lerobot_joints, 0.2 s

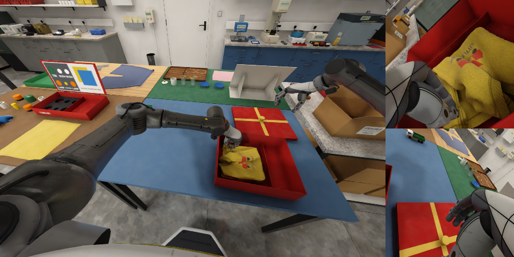R joints 62 63 -45 76 99 -68 -31, 748 -386 223, 0 0 -100, 62 79 0, 64, tips 12 11 134, 25 91 135, 6 91 135, -12 92 131. L joints 70 24 -80 93 75 -44 -13, 587 -134 41, 8 -1 -100, 4 100 0, 0, tips 17 -43 134, 18 -58 134, 7 -48 68, -12 -46 60. Torso joints 747. Base. Head 9 46. Camera 137 9 627, 69 10 -72, 15 -99 0
{"right_j1.pos": 61.6, "right_j2.pos": 63.2, "right_j3.pos": -44.9, "right_j4.pos": 76.0, "right_j5.pos": 99.4, "right_j6.pos": -68.5, "right_j7.pos": -31.3, "right_grip.pos": 62, "right_thumb_x.pos": 12.0, "right_thumb_y.pos": 10.6, "right_thumb_z.pos": 134.0, "right_index_x.pos": 25.0, "right_index_y.pos": 90.9, "right_index_z.pos": 135.3, "right_middle_x.pos": 6.5, "right_middle_y.pos": 90.6, "right_middle_z.pos": 135.0, "right_ring_x.pos": -11.6, "right_ring_y.pos": 91.5, "right_ring_z.pos": 131.3, "left_j1.pos": 69.8, "left_j2.pos": 24.0, "left_j3.pos": -79.8, "left_j4.pos": 93.0, "left_j5.pos": 75.4, "left_j6.pos": -43.8, "left_j7.pos": -12.6, "left_grip.pos": 0, "left_thumb_x.pos": 17.3, "left_thumb_y.pos": -43.0, "left_thumb_z.pos": 133.7, "left_index_x.pos": 17.9, "left_index_y.pos": -57.6, "left_index_z.pos": 134.4, "left_middle_x.pos": 7.4, "left_middle_y.pos": -48.2, "left_middle_z.pos": 67.8, "left_ring_x.pos": -11.5, "left_ring_y.pos": -46.3, "left_ring_z.pos": 60.3, "t1.pos": 747.1, "forward.pos": 0.0, "left.pos": 0.0, "turn_left.pos": 0.0, "pan.pos": 8.5, "tilt.pos": 45.8}

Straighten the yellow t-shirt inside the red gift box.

{"right_j1.pos": 61.6, "right_j2.pos": 63.2, "right_j3.pos": -44.9, "right_j4.pos": 76.0, "right_j5.pos": 99.4, "right_j6.pos": -68.5, "right_j7.pos": -31.3, "right_grip.pos": 62, "right_thumb_x.pos": 12.5, "right_thumb_y.pos": 10.3, "right_thumb_z.pos": 134.0, "right_index_x.pos": 25.0, "right_index_y.pos": 91.1, "right_index_z.pos": 135.3, "right_middle_x.pos": 6.4, "right_middle_y.pos": 90.1, "right_middle_z.pos": 135.0, "right_ring_x.pos": -11.5, "right_ring_y.pos": 92.1, "right_ring_z.pos": 131.2, "left_j1.pos": 69.4, "left_j2.pos": 23.8, "left_j3.pos": -79.6, "left_j4.pos": 92.6, "left_j5.pos": 77.8, "left_j6.pos": -44.4, "left_j7.pos": -12.9, "left_grip.pos": 0, "left_thumb_x.pos": 20.3, "left_thumb_y.pos": -70.9, "left_thumb_z.pos": 120.7, "left_index_x.pos": 22.8, "left_index_y.pos": -32.9, "left_index_z.pos": 122.1, "left_middle_x.pos": 7.3, "left_middle_y.pos": -48.2, "left_middle_z.pos": 68.2, "left_ring_x.pos": -11.6, "left_ring_y.pos": -46.3, "left_ring_z.pos": 60.3, "t1.pos": 747.1, "forward.pos": 0.0, "left.pos": 0.0, "turn_left.pos": 0.0, "pan.pos": 8.5, "tilt.pos": 45.8}
